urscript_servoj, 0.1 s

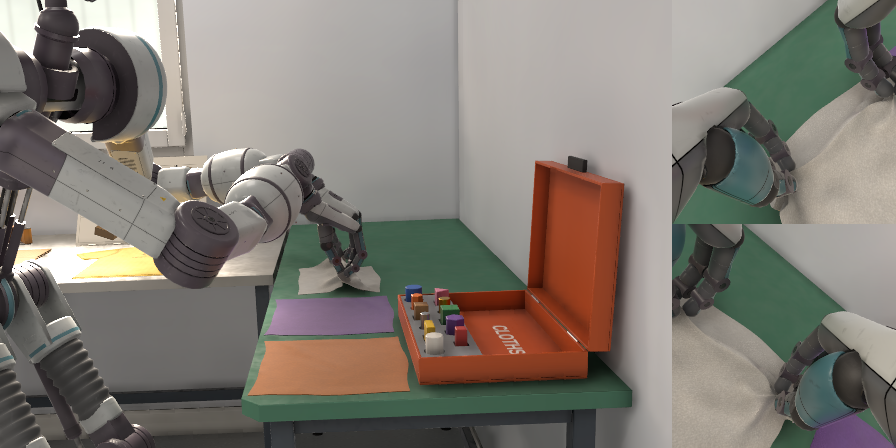R joints 76 -16 -89 89 20 -84 64, 444 478 53, 0 0 -100, 81 58 0, 0, tips 22 59 151, 30 78 154, 6 72 154. L joints -21 40 47 123 51 -62 9, 379 634 54, 0 0 -100, -96 -26 0, 0, tips 23 -53 153, 30 -74 154, 5 -64 155. Torso joints 468. Camera 1138 -1027 461, -41 89 -18, 91 42 -4
servoj([1.3328, -0.2870, -1.5449, 1.5455, 0.3418, -1.4695, 1.1193]) # right
rq_move(255) # right
set_thumb([0.022, 0.059, 0.151]) # right
set_index([0.030, 0.078, 0.154]) # right
set_middle([0.006, 0.072, 0.154]) # right
servoj([-0.3675, 0.6896, 0.8146, 2.1398, 0.8957, -1.0891, 0.1508]) # left
rq_move(255) # left
set_thumb([0.023, -0.053, 0.153]) # left
set_index([0.030, -0.074, 0.154]) # left
set_middle([0.005, -0.064, 0.155]) # left
set_torso([0.468])

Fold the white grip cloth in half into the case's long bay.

servoj([1.3345, -0.2876, -1.5421, 1.5482, 0.3436, -1.4734, 1.1181]) # right
set_thumb([0.022, 0.064, 0.149]) # right
set_index([0.030, 0.076, 0.153]) # right
set_middle([0.006, 0.070, 0.153]) # right
servoj([-0.3685, 0.6911, 0.8191, 2.1426, 0.8984, -1.0933, 0.1523]) # left
set_thumb([0.022, -0.064, 0.149]) # left
set_index([0.030, -0.070, 0.153]) # left
set_middle([0.006, -0.058, 0.152]) # left
